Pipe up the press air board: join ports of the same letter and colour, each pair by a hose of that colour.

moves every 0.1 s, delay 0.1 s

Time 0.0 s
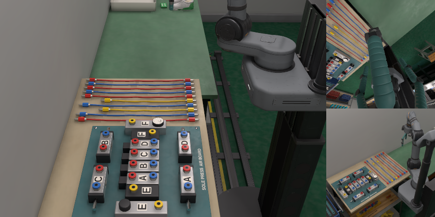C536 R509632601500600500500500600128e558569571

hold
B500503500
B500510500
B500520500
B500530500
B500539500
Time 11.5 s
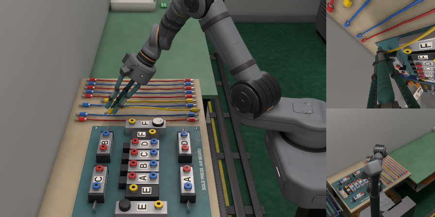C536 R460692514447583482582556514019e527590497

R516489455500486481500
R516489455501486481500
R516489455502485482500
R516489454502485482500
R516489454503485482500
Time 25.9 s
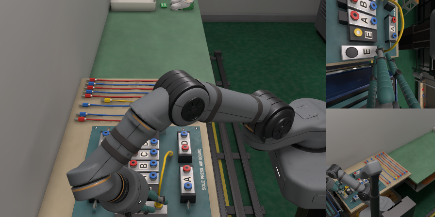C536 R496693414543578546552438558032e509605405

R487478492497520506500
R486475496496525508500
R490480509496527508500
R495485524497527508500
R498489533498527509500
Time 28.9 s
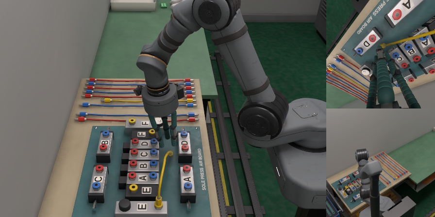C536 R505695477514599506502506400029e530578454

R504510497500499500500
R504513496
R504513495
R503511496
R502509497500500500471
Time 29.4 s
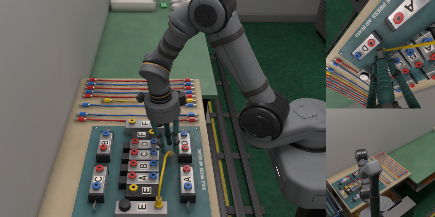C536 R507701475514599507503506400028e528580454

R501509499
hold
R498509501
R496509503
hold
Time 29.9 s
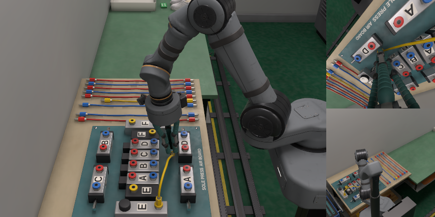C536 R508702474515599506503506400003e527581454

hold
R501496499
R500493498
R498489497
R498484496
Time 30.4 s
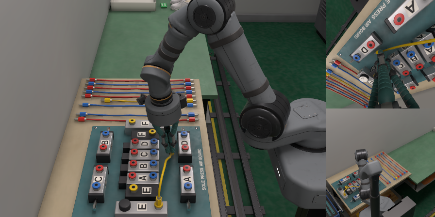C536 R507701474514599507503506400002e528580454

R498480496
R498479497
R498487498
hold
hold
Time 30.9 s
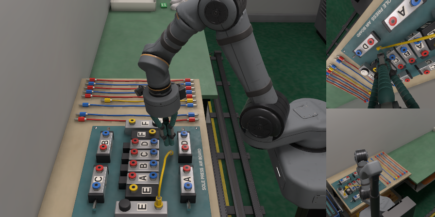C536 R506693473514599507503506400002e532577451

hold
R501500500500500500530
hold
R500500500
hold
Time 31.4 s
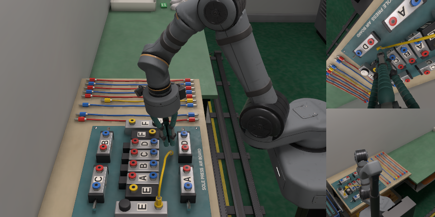C536 R506693473514599507503506400013e532577451

hold
hold
hold
hold
R499500500500499500500
R498499500500495497500
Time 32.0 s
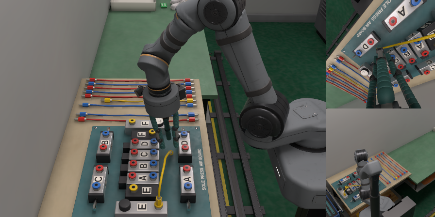C536 R506693473514599507503506400032e532577451

R496499499501490493500
R493499498503485489497
R492499497505480486500
R492500497507477485500
R492502498508477485500
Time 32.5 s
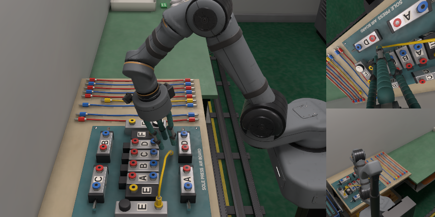C536 R504693472527595515526508404029e524581449

R492504499509477486500
R493506500510478488500
R496511501508483491500
R500514502505489495500
R501510503503494498500
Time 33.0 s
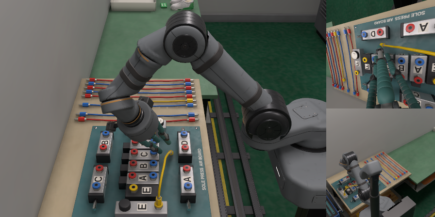C536 R500696472538582542563510423029e512591438

R500505503
hold
R501504505500501500500
R502504505
R505507506
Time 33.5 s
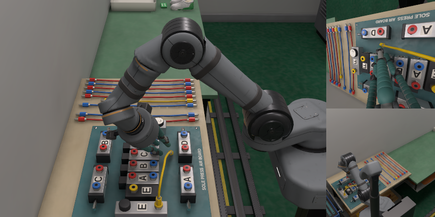C536 R500697471537581546568510427028e511592436

R509511507
R512514509
R510510504
R511510502
R512513503500501499470
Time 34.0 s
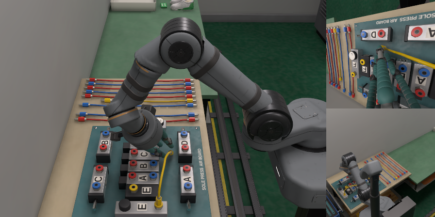C536 R503700473536581547568512428029e510593437

R512513504
R511513505
R512514504
R514514503
R501500499500500500506
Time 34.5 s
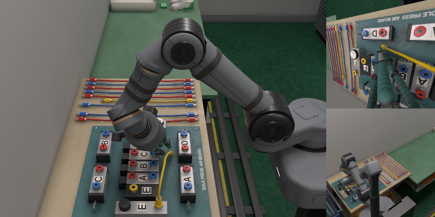C536 R502701475532580550569517430015e511592436

hold
hold
hold
hold
hold
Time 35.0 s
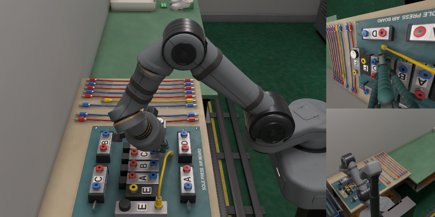C536 R502701474532580551569517430002e511592435

hold
hold
hold
R500494501500500500491
R501487501500501500494
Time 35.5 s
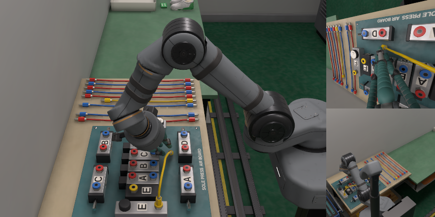C536 R502700474532580550569517430021e512591435

R503486500499503501500
R502489500498506502503
R502494500497510503500
R501498500496514504503
R502500500495517506500
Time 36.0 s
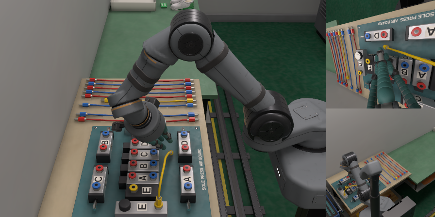C536 R503695474534583544560517422019e515588439

R503500500495517507503
R503500500496517506500
R502500500497517506500
R502501500497517507500
R503501499497516508503
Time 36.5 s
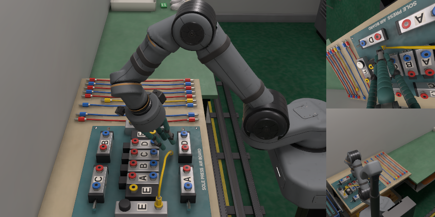C536 R504695474535590526530516406024e519585446

R503501499497514510500
R503501500497512512500
R503502500497510514500
R502502500497509515500
R502502501498507513500
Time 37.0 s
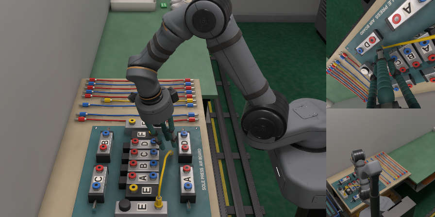C536 R506696474521597515505514401027e527580449

R502502501499505509500
R500501500499502504500
hold
hold
hold
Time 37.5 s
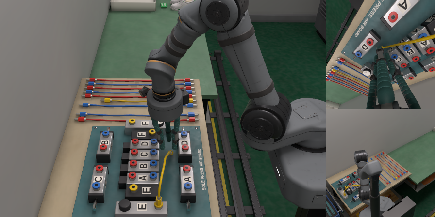C536 R506696474508599511496512401027e533577450

R502506499500500500500
R502512498
R502514500
R502512502
R502509504
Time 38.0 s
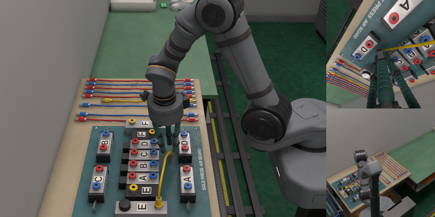C536 R507701474509599511496512401027e530579451

R502506504500500501473
R501504504
R501502502500500500500
hold
R500501501
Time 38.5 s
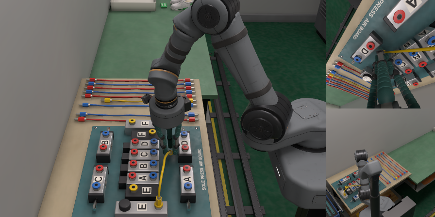C536 R508703476508599511496511401018e529580453

hold
hold
R500499501
R500496500
R499489498
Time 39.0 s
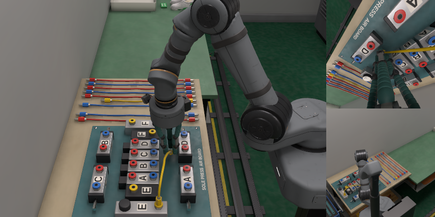C536 R508703476508599511496512401017e530580453

R499482496
R498479496
R498480498
R499487499
hold
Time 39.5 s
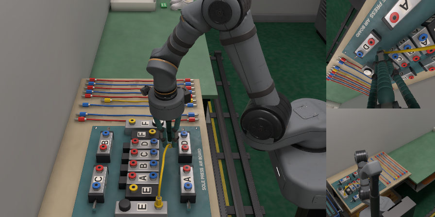C536 R507694475508599511496512401017e536575449

hold
hold
hold
hold
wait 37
R498491496496500501500
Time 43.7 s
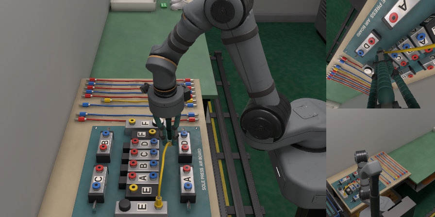C536 R507693474508599511496512401017e536575449

R494482490491500501500
R487478478485500502500
R480479466480500502500
R475482459477500503500
R473486457475500504500
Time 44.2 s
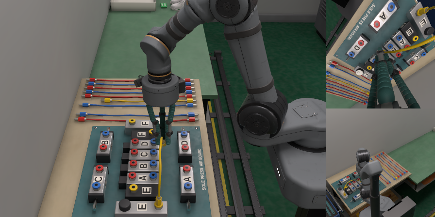C536 R500684464505599488496488401017e539574451

R472492456475499504500
R471498456475499504500
R471506457476499504500
R473513461479499505500
R482518474485499504500
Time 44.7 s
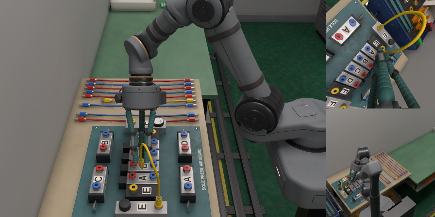C536 R484684439499583444501444417017e524582461

R491519486491500503500
R497512495
hold
hold
hold
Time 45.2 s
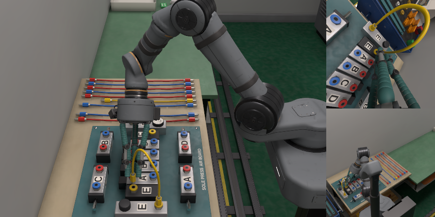C536 R481689436497578438502438422017e519586464

hold
hold
hold
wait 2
R500504499
R500507499
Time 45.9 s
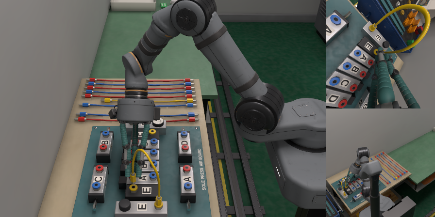C536 R481689435497579438502438421017e519586464

R500509499
R500509500
R500508500500500500500
R500508500
R500507500
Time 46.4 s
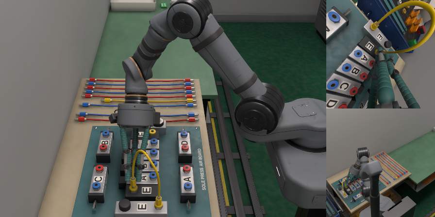C536 R481693435497578437502438422017e516589465

hold
hold
hold
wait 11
R500507500501499499500
R501511500502499498500
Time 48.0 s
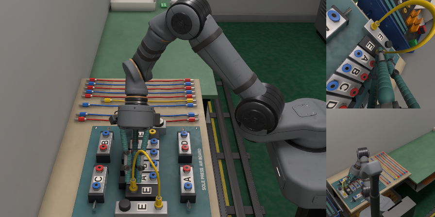C536 R481694435497578437502437422017e516589465

R501512500
R501513499503499499500
R501514499
R501514499
R501512499504499498500
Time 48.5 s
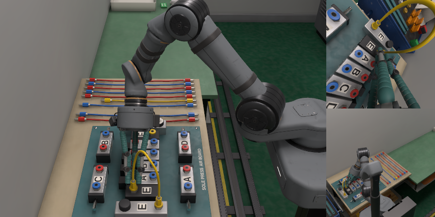C536 R481695435498578437502437422017e514591466

hold
R501511499
hold
R501507500501499500500
R500503500500499500500
R500500500500500500500
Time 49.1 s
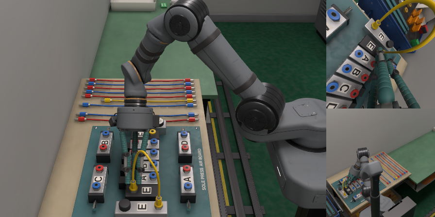C536 R481695435498578437501437422017e514591466

R500497500
hold
R500497500499500500500
hold
hold
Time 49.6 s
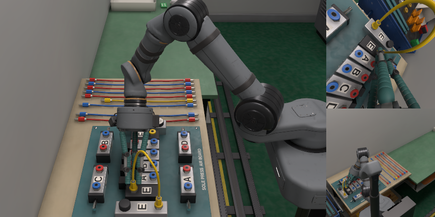C536 R481695435499578437501437422017e515591466

hold
hold
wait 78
R500497500499500501514
hold
hold
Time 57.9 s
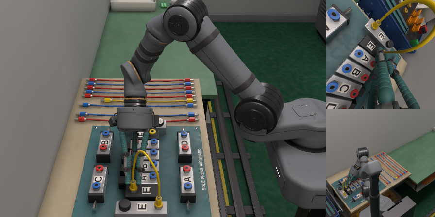C536 R481695435498578437502437422020e515591466

hold
R500500502501500500500
R500494510505499500500
R501486518511497500500
R500479527516495501500
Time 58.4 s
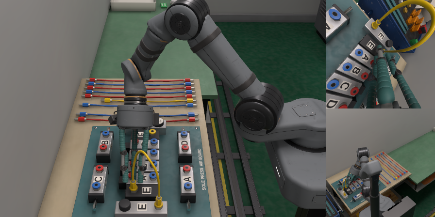C536 R481694437498579439502439421031e516589465

R497476533519493501500
R488481536519487501500
R478490537518482502497
R471500537516478503500
R469505538515477504500
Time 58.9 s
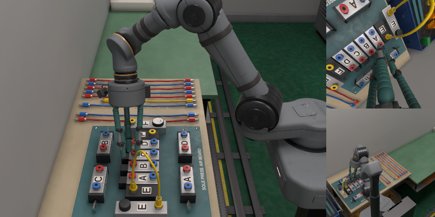C536 R477684454505594468521467408029e520583460

R471507540516478506500
R473507542516479509500
R475506543516480511500
R477506544516480512500
R478506545516480514500
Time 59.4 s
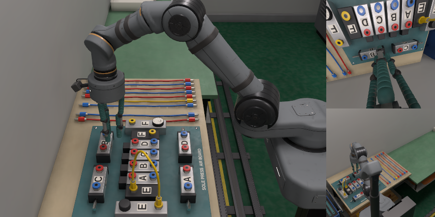C536 R462687476500600498558498419028e513589462

R479506545515481515500
R480507545514481516500
R480507544512481516500
R482506539509483515500
R485505534507486513500
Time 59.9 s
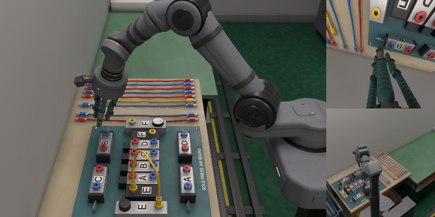C536 R450691500471594518579534449028e516587467

R487504529506487512500
R490503524505490510500
R495503520503494507500
R496502515502495506500
R496501513502495505500
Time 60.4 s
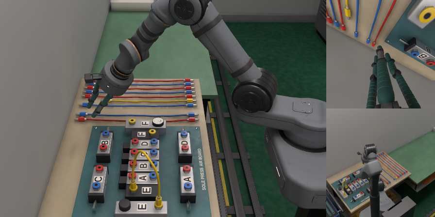C536 R444693514450585519579553470028e518588484

R496501513501495505500
R495502512501495505500
R495502512501494506500
R494502512501494506500
R495503513501493507500
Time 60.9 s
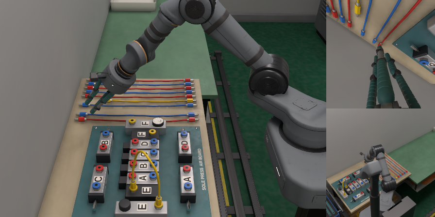C536 R441694522441579517576562479028e525594498

R493504514501493507500
R494505515500492507500e530548519
R493505514500492508500
R492507513501492509500
R492513509501492510500
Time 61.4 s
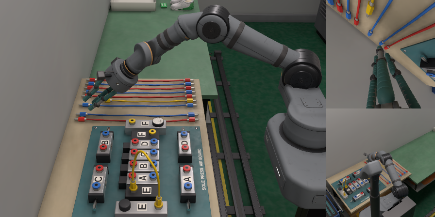C536 R438697529430571511570571490028e538615507

R493517506500492509500
R496512503500494506500
hold
hold
hold
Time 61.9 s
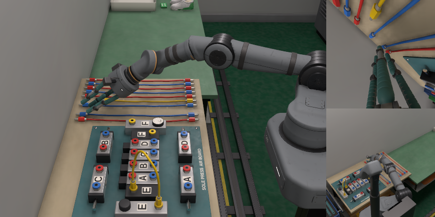C536 R435702532422562503562578498028e545636511

R496505501
R492509502500501500500
R490512502
R492511501
R495510501
